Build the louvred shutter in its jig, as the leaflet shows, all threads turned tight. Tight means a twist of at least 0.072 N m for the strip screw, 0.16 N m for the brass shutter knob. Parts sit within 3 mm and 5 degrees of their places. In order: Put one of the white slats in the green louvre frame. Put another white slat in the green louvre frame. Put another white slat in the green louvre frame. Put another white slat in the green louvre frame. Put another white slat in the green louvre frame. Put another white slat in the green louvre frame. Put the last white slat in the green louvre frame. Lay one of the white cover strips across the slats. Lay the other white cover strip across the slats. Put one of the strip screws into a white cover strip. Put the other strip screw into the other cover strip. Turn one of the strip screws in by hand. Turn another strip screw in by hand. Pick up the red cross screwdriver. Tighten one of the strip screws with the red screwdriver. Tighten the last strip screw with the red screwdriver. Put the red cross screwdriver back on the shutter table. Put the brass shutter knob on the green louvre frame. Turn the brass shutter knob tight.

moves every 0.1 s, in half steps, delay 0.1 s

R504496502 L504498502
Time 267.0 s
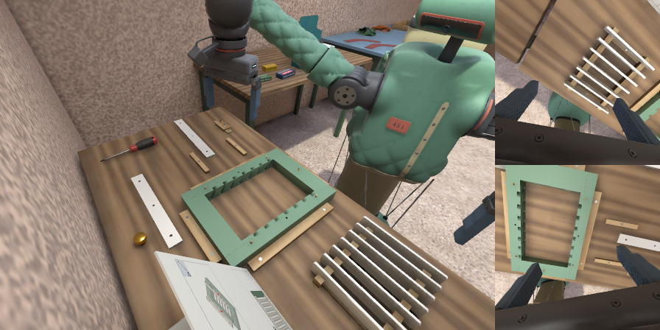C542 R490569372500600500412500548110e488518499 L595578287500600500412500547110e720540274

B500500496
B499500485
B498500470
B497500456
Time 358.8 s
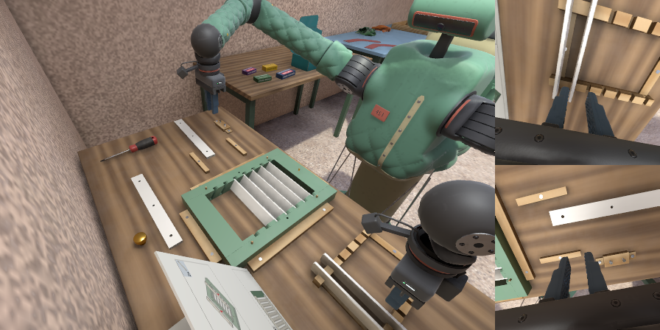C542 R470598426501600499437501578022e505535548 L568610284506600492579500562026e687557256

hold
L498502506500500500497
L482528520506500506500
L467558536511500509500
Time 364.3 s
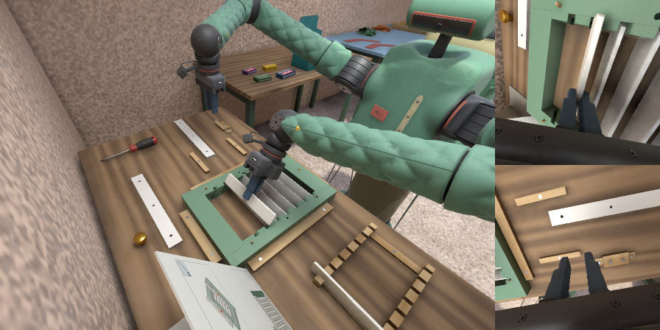C542 R470598426501600499437501578022e505535548 L501623349457582462565557550006e609547281

L497504501502502504500
L496506495503504502500
L494514491503504502500
L489524488503502502500
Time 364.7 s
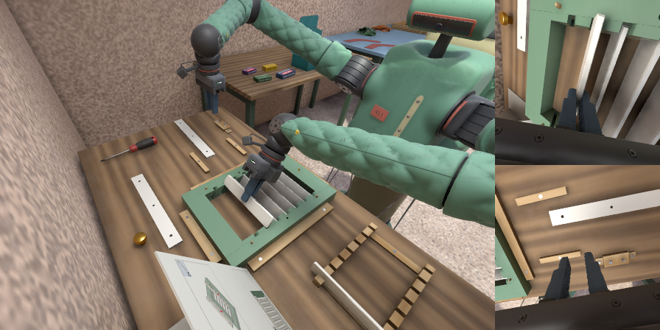C542 R470598426501600499437501578022e505535548 L500624348456582463565558550006e609548280

L487528487e492522497
L489524488
L494512494
hold
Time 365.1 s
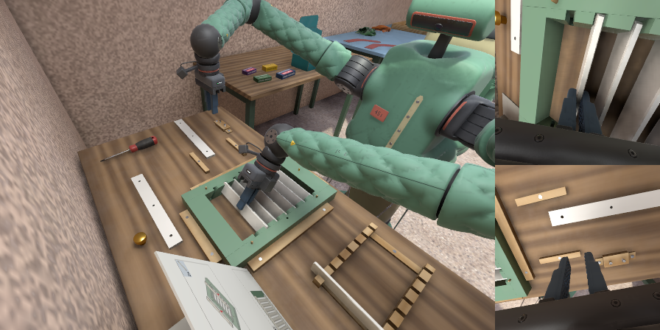C542 R470598426501600499437501578022e505535549 L497630346455582465564558550006e609551279

hold
hold
hold
L504498498
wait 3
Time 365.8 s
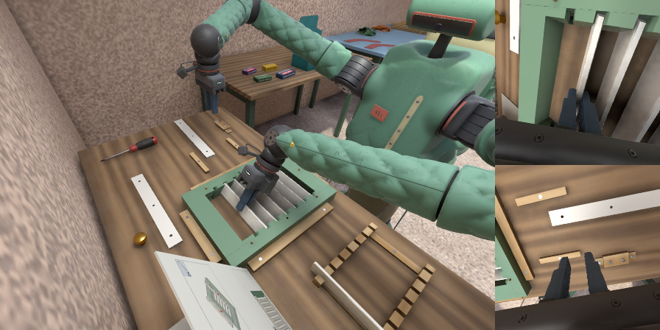C542 R470598426501600499437501578022e505535549 L497630345455582465564558550006e609552279

L503496499500500500510
L503496499500500500508
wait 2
L503498499
hold
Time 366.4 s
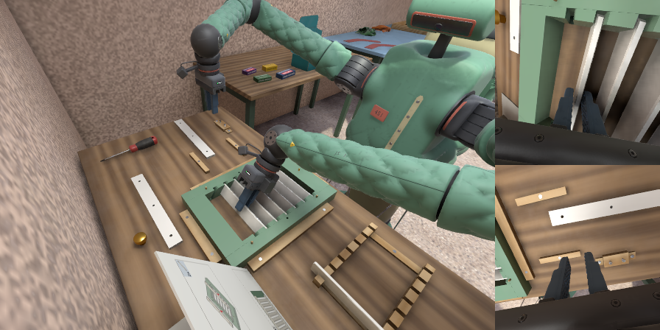C542 R470598426501600499437501578022e505535548 L497630345455582465565558550014e609552279

L513482506
L530452517
L547438509502500497503
L559446483505500492500e549476477
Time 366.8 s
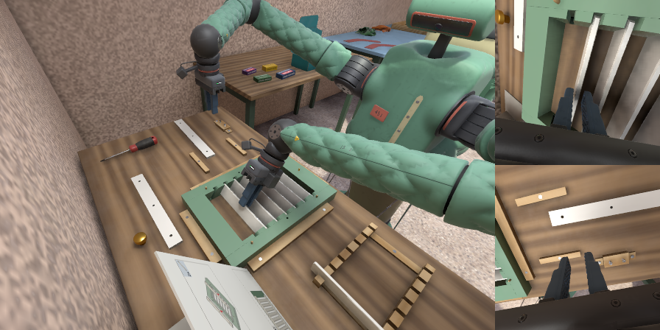C542 R470598426501600499437501578022e505535549 L501624347455582465565557550014e610550279

L564468449509498487504
L572478423511498483500
L575488413510498480500e587512454
L576488409510500480500e592510457
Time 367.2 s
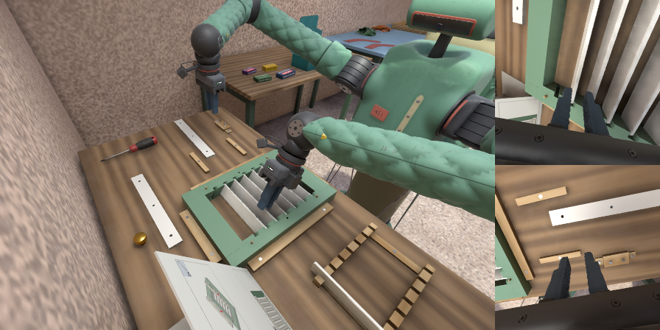C542 R470598426501600499437501578022e505535548 L516618333465589470570546555018e630547269

L573486414510500480503e586514463
L577484411510498480500e589516465
L575486413510498480500e583516471
L575486410510498480500e580516476
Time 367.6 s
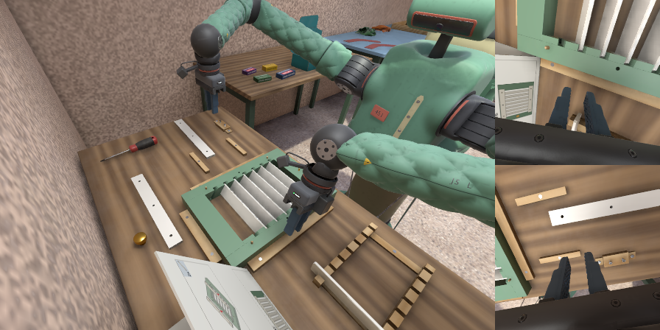C542 R470598426501600499437501578022e505535549 L529616318476594476575534557021e645548263

L576486409511498479500e578518479
L575486413510498480500e573518483
L577486411510498480504e568516487
L577486411510498480500
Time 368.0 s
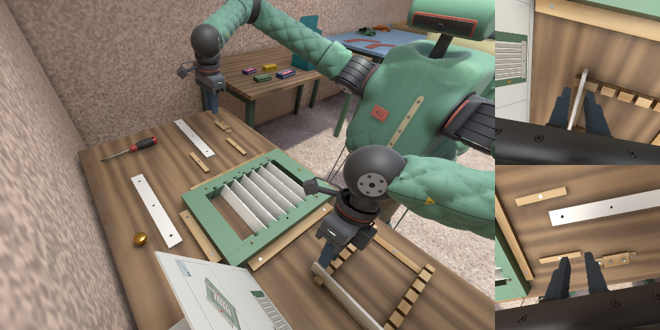C542 R470598426501600499437501578022e505536549 L547613297492598485578516561021e668552258

L574486415510498480505
L575484410510498480500e557516494
L560486429508500484500
L532490466
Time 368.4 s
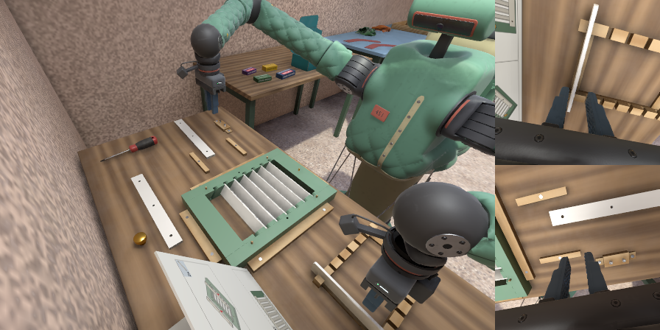C542 R470598426501600499437501578022e505536549 L561611279504600492579501562026e682555256

hold
hold
R501498503
hold
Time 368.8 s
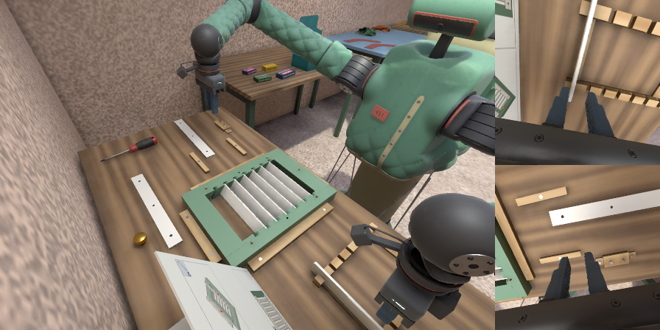C542 R470598426501600499437501578022e505536549 L562611279506600492579500562026e683555256

hold
L499498502
L498498503
hold
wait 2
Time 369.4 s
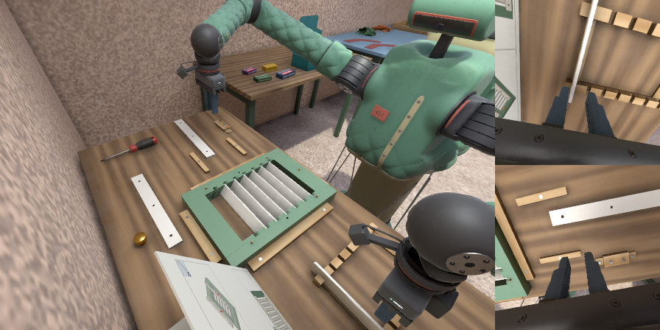C542 R470598426501600499437501578022e505536549 L561611279506600492579500562026e682555256

L484528521505500503497
L466558538512500508500
L463572538512500508500
L475562527509500508500e473520497
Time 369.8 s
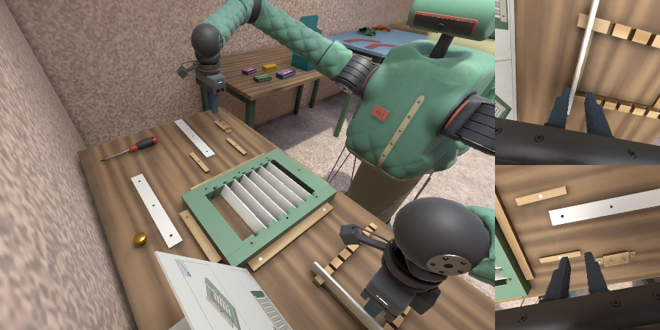C542 R470598426500600499437501578022e505536549 L558617283504600496579500562023e679557256

L490548515e479514499
L498532506
L502516501
L502506501
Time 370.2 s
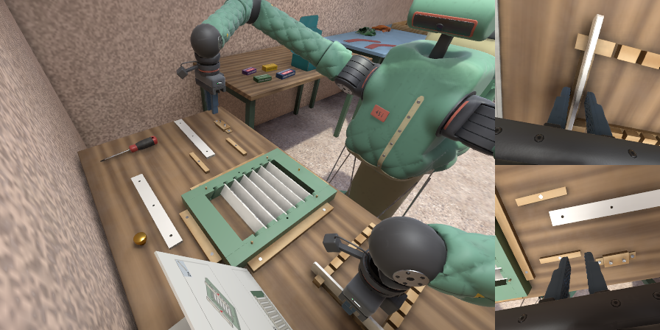C542 R470598426501600499437501578022e505536549 L554628286500600500579500562023e677561255

hold
L502496501500500500477
hold
L502496501
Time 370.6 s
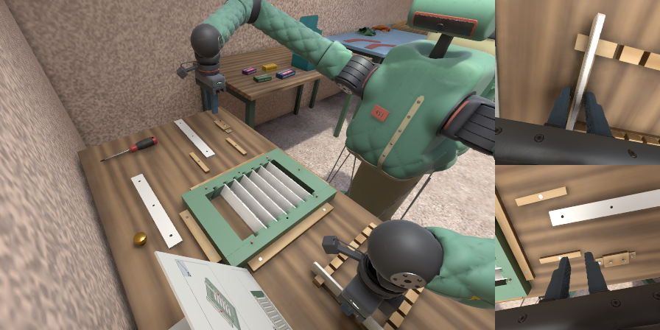C542 R470598426501600499437501578022e505536549 L554629286500600500579500562017e676561255

hold
hold
hold
L502488501
L502476501
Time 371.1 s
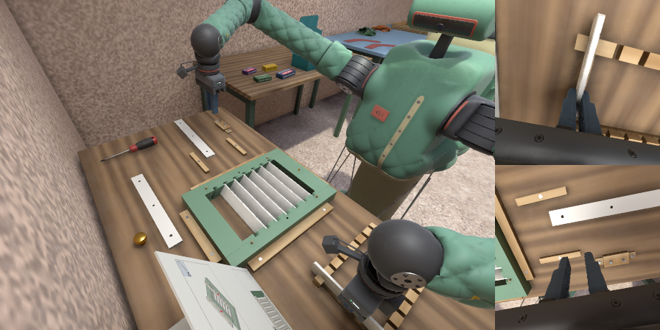C542 R470598426501600499437501578022e505536549 L554628286500600500579500562006e676561255

L502458501
L501446503
L492438512498500503500
L479440525494500506500e468470508
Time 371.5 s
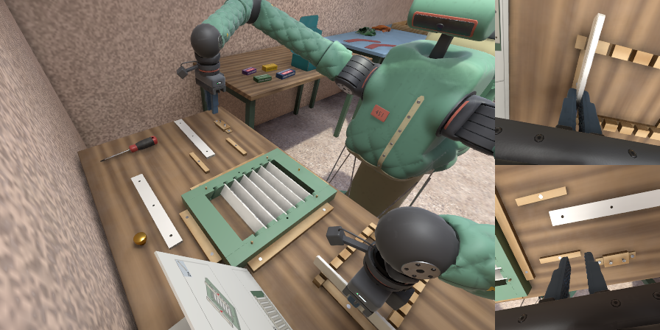C542 R470598426501600499437501578022e505536549 L554620286500600500579500562006e677559255

L457460548491500511500e446470510
L439482568487500513500e426476511
L428496582485500516500e412480514
L425500583484500518500e407480518
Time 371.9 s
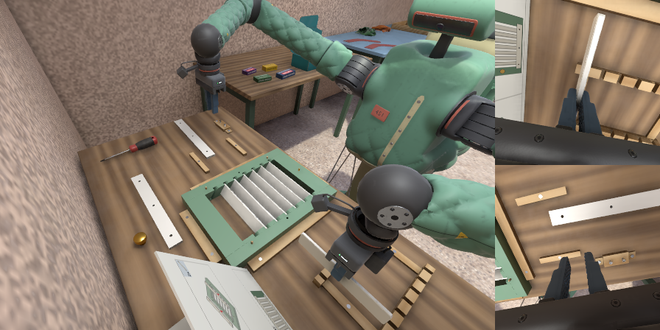C542 R470598426501600499437501578022e505536549 L542614299491599491578513561006e665552258

L426500581485500519500e408482521
L427498584485500519500e403482525
L427498584485500519500e399484530
L428498582485500519500e399484535
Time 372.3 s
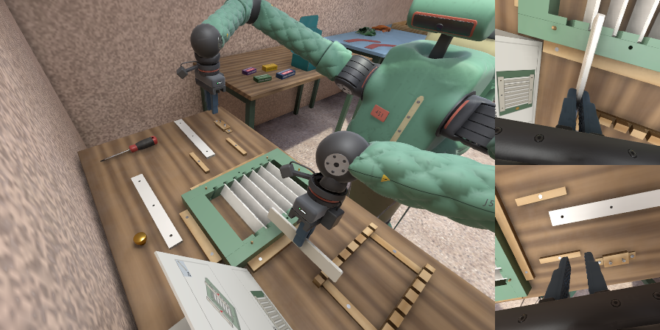C542 R470598426501600499437501578022e505535549 L526614316478596480575530559006e646547263

L428498582484500521500e397486541
L428496582484500521500e393486547
L428498582484500518500e394490550
L430498579484500518500e396492554
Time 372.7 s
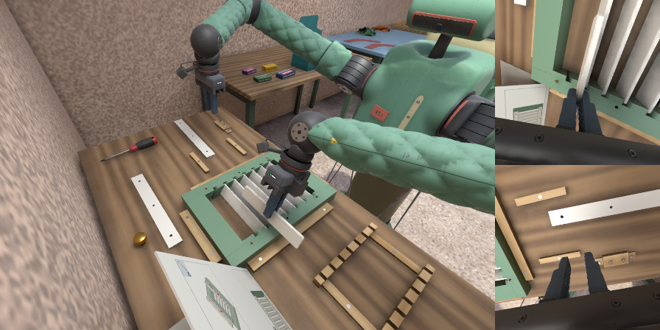C542 R470598426501600499437501578022e505536549 L512614332467590470571544555006e631544270

L434504569486500517500e406496553
L441510555489500514500
L454522527493500510500
L469532499
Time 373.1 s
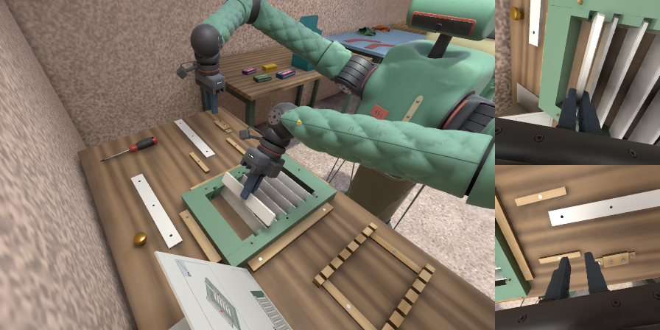C542 R470598426501600499437501578022e505535548 L498616345458583462565556551006e613541280

L487524487
hold
hold
hold
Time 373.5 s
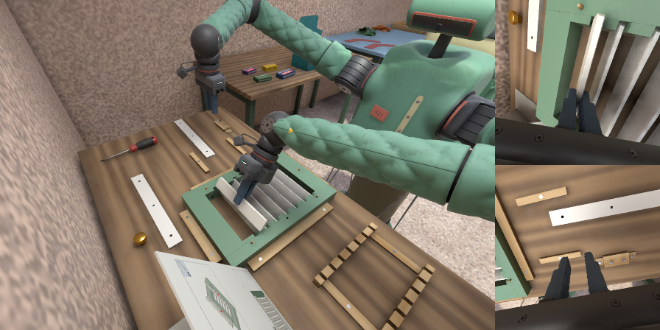C542 R470598426501600499437501578022e505535548 L495621344457582462565557551006e609545281

hold
hold
L502498497
hold
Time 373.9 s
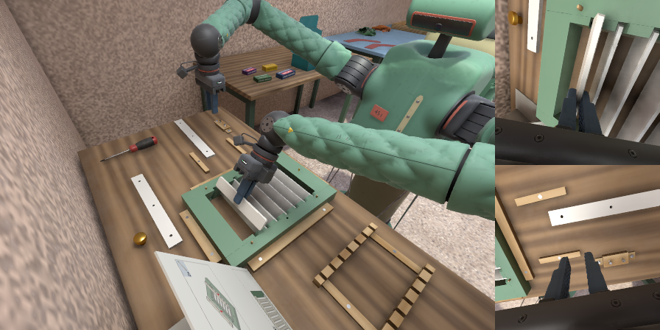C542 R470598426501600499437501578022e505535549 L495621344457582462565557551006e609545281

L504496498
hold
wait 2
L498506496
L493514496
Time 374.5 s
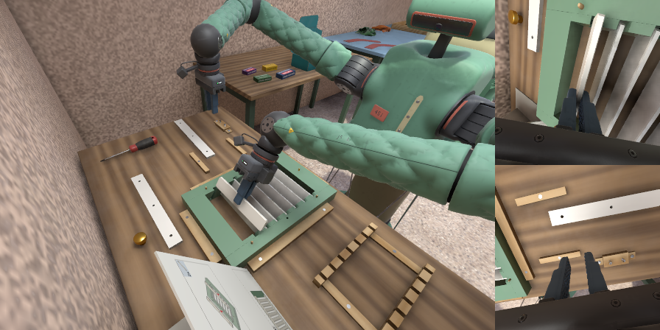C542 R470598426501600499437501578022e505535549 L495620343457582462565557551006e609545281

L492512497
L494504501
L497502501501502503500
L497506498502504504500
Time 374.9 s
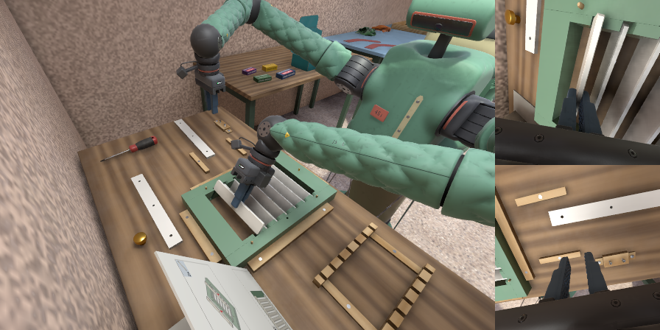C542 R470598426501600499437501578022e505535549 L493623343457582462565557551006e608546281

L494514491503504502500
L490522486503502502500
L488526485e488524500
L489524488e486520503
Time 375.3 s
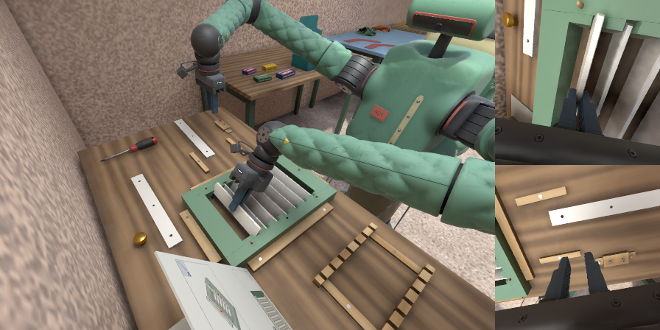C542 R470598426501600499437501578022e505535549 L492626342455582464565557550006e608549280

L494512494e489516502
L499502497e492512502
hold
hold
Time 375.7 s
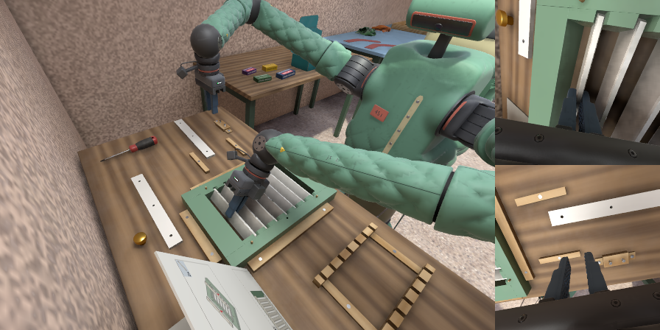C542 R470598426501600499437501578022e505535549 L490630340455582464565558550006e607551280

R485504461500522500504 L503498499500500500510
R466510421500544500509 L506494502
R458516399502554501500e463472381 L518472509
R458514399500556500505e469474379 L532444521503496502500
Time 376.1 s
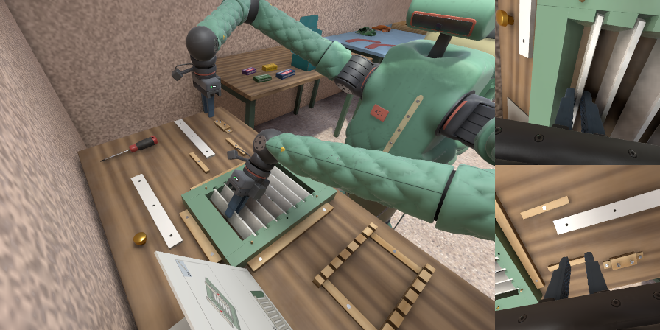C542 R467599419501600499450501586030e502533540 L490630340455582464565558550016e608551280

R459512405499554502500e472482382 L547426526520470506500
R458510406499554502505e475490381 L558428521538442511500
R458514403499556502500e475496377 L567442496546426513500
R457514401499554502504e480502377 L576462468546424513500
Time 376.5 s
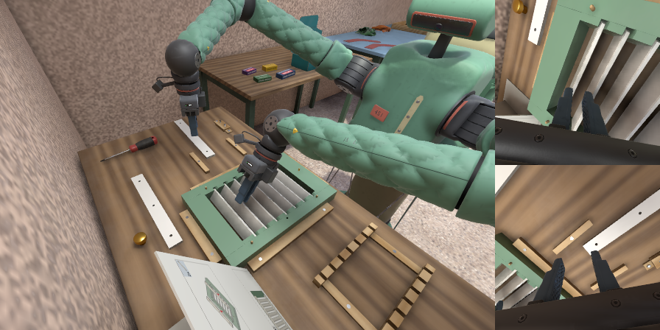C542 R457603399501600500487501599040e497528518 L498617344458585467550552569016e613547278

R459514402500554500500e483506375 L580474450545422512500e571526453
R458512403499554502505e487512373 L585478446544420509503e576526452
R456512402499556502500e488516371 L586476444541416507500e580524457
R457512405499554502504e490528372 L586478444537418505500e580524461
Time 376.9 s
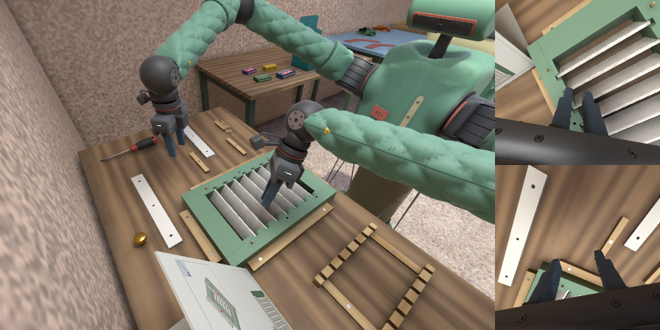C542 R448606378501600500526500597049e494527495 L514611336467591474498526596016e628550269

R458514403499556502500e486554374 L586476444537416502500e582520465
R458516406499556502503e490564376 L586476444535414501500e583520468
R462526418499554502500 L584476445531414501500e581518474
R470536435499550502500 L583476446527414499500e579516477
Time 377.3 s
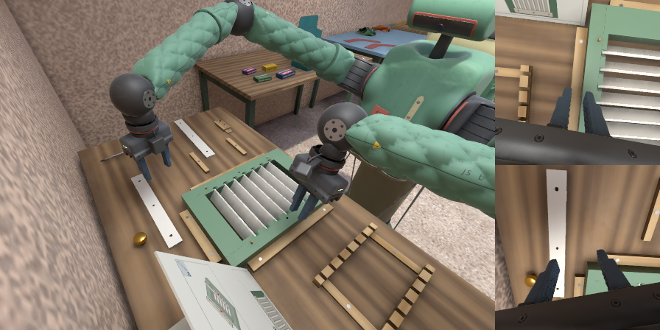C542 R437611356500600499566500576056e493535467 L534606322479596484435499576019e652554260

R482554465499532502500 L583476449527414496500e579512482
R493568488 L586476448523412494503e579512485
R498546503 L583476449520414491500e574512488
R500518504500500500500 L584474447518412490500e576508492
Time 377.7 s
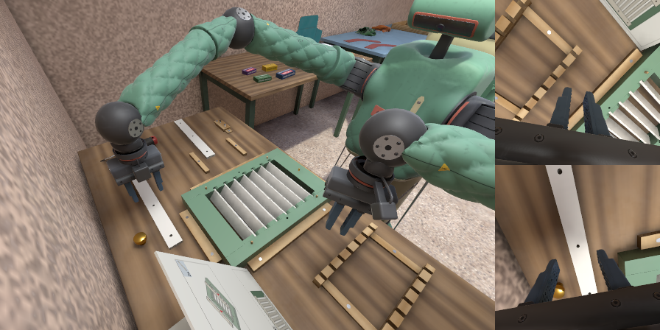C542 R434621348500600500579501562056e493540460 L549603312488599491405491531021e666555257

L583474446517412489500
L578476450515416488500
L548484469508448491500
L518494490502480497500
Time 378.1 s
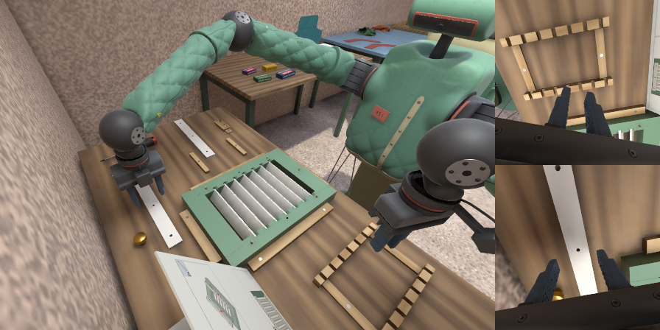C542 R434623348500600500579500562056e492541460 L566598301498600499405498469022e684557256

hold
hold
hold
hold
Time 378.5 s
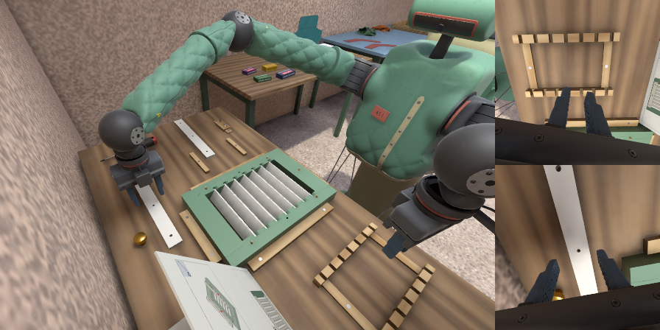C542 R434624349500600500579500562056e492541460 L568598299500600501408500460022e686557256

R503494502 L501496506
R503494502 L500494507
hold
L500496504
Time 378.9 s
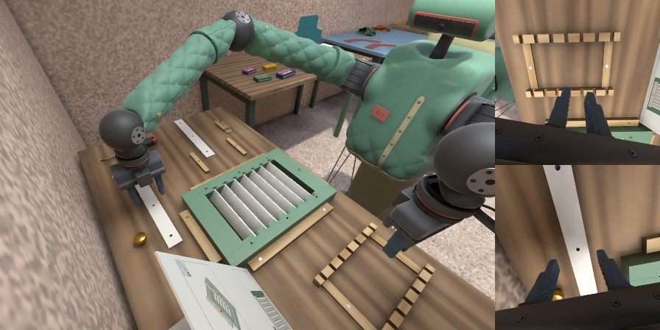C542 R434623348500600500579500562056e492541460 L569598300500600500408500460022e686557256

hold
hold
R502522504
R501546506
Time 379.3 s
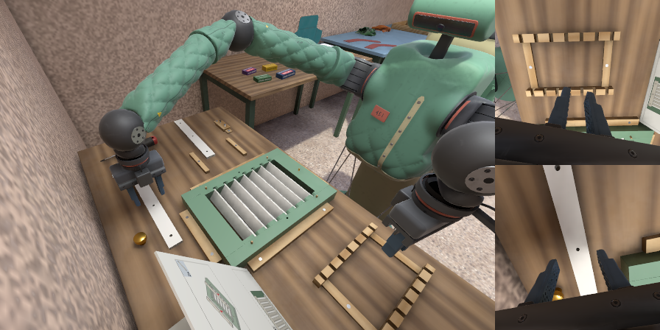C542 R435624348500600500579501562056e492541460 L569597300500600500408500460022e686557256

R500554507500502500500
R500540504
R501520503
hold
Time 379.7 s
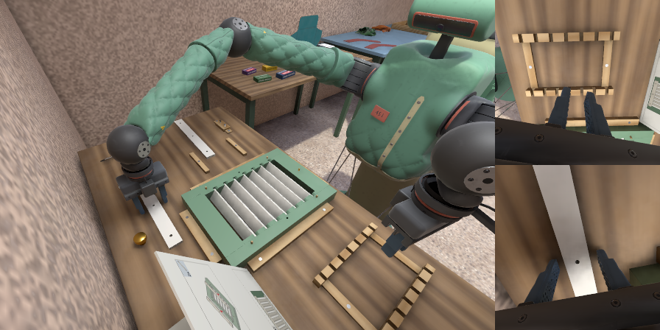C542 R434634349500600500579500561056e491546460 L568598300500600500408500460022e686557256

hold
R502496501500500500460
R501498503500500500460
R501498503500500500460
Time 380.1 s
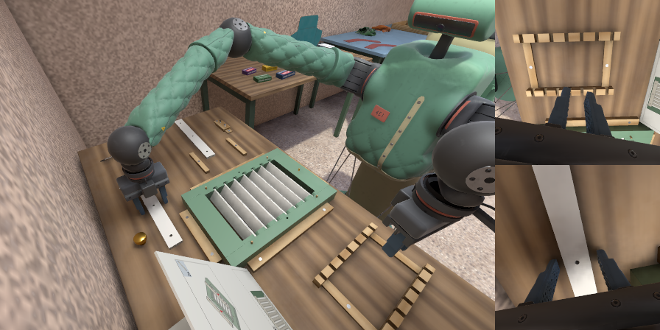C542 R434633349500600500579500561052e491546460 L569597300500600500408500460022e686557256

R501498503500500500460
R501496503500500500490
R502496504500500500490
R501496503500500500490
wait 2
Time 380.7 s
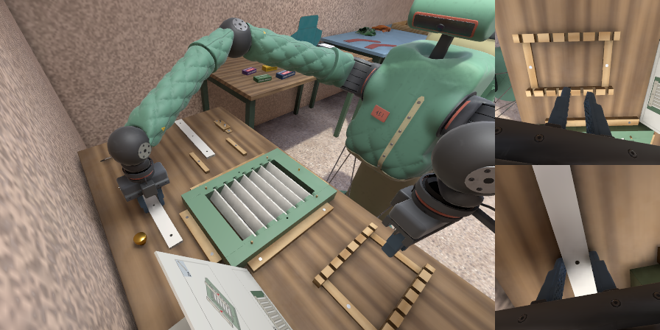C542 R434633349500600500579500561035e491546459 L569597300500600500408500460022e686557256

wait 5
R500498504
hold
hold
hold
